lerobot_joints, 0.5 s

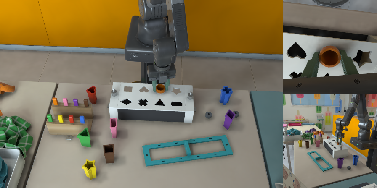R joints -22 36 112 -1 32 8, 419 70 92, 1 -1 -100, -25 97 -1, 42. Torso joints 488. Base. Camera 1396 104 1125, -67 -8 -74, -11 99 0
{"j1.pos": -21.6, "j2.pos": 35.6, "j3.pos": 112.5, "j4.pos": -0.9, "j5.pos": 31.7, "j6.pos": 7.8, "grip.pos": 38, "t1.pos": 488.2, "forward.pos": 0.0, "left.pos": 0.0, "turn_left.pos": 0.0}

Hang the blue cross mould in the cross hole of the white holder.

{"j1.pos": -21.6, "j2.pos": 34.4, "j3.pos": 112.3, "j4.pos": -0.9, "j5.pos": 33.2, "j6.pos": 7.8, "grip.pos": 52, "t1.pos": 488.3, "forward.pos": -0.2, "left.pos": 0.1, "turn_left.pos": 0.0}
